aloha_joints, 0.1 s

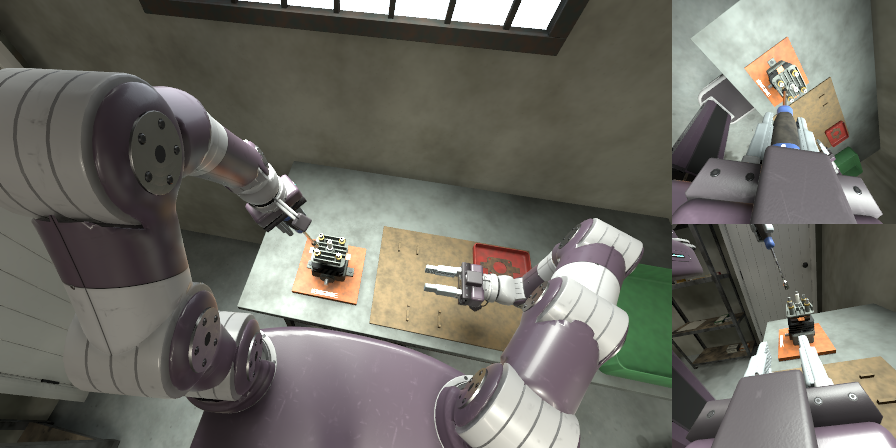R joints 31 84 3 91 -121 -87 1, 373 -152 980, 0 100 -8, 100 0 1, 40. L joints 7 -6 22 129 31 25 14, 354 177 1160, 23 -19 -95, 71 -64 30, 31. Torso joints 855. Base. Camera 11 14 1718, 54 11 -84, 21 -98 0
[0.126, -0.099, 0.386, 2.259, 0.534, 0.438, 0.242, 0.33, 0.535, 1.468, 0.054, 1.582, -2.108, -1.511, 0.025, 0.43, 0.855, 0.000, 0.000, 0.000]

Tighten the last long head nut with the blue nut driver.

[0.135, -0.101, 0.447, 2.264, 0.624, 0.375, 0.189, 0.00, 0.534, 1.469, 0.054, 1.580, -2.107, -1.512, 0.027, 0.43, 0.855, 0.000, 0.000, 0.000]
